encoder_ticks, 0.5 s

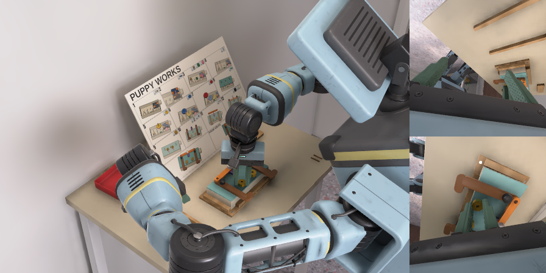R joints 121 -5 -91 82 90 -89 -37, 445 114 65, -1 -1 -100, 82 57 -1, 19. L joints 137 66 -109 97 -55 92 -103, 443 339 113, -34 -37 -86, 74 -67 -1, 110. Torso joints 352. Base. Camera -161 980 1068, 50 -59 -63, -77 -64 -1
3420,1986,1009,2978,3075,1036,1625,19,3602,2794,809,3150,1426,3093,878,110,352,0,0,2048

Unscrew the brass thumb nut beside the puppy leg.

3424,1984,1008,2976,3080,1034,938,11,3605,2794,810,3150,1426,3095,879,110,351,0,0,2048
